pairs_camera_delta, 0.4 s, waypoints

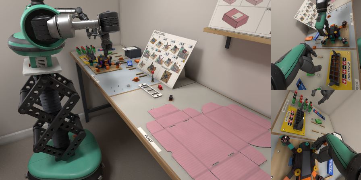R -227 -275 1377, 2 88 48, -4 -47 88, 14, tips 11 32 124, 24 63 125, 6 60 124, -10 40 57, -22 41 51. L -359 -438 1490, 1 88 47, -92 -17 35, 21, tips 15 -22 125, 16 -72 125, 6 -44 75, -10 -40 66, -21 -39 60. Base. Camera 494, -1 -88 -47

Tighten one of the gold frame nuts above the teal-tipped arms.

R: position x=+2 y=+0 z=+0 rotation rx=+0.0 ry=+0.0 rz=+0.0 grip=+8 thumb thumb_x=+2 thumb_y=-5 thumb_z=+0 index index_x=-1 index_y=+3 index_z=+0 middle middle_x=+0 middle_y=+5 middle_z=+1 ring ring_x=+0 ring_y=+0 ring_z=+7 little little_x=+1 little_y=-2 little_z=+6 | L: position x=+0 y=+0 z=+0 grip=-1 thumb thumb_x=+0 thumb_y=+0 thumb_z=+0 index index_x=+0 index_y=+1 index_z=+0 middle middle_x=-1 middle_y=+0 middle_z=+1 ring ring_x=+0 ring_y=+0 ring_z=+0 little little_x=+0 little_y=+0 little_z=+0 | base forward=+0 left=+0 turn_left=+0.0
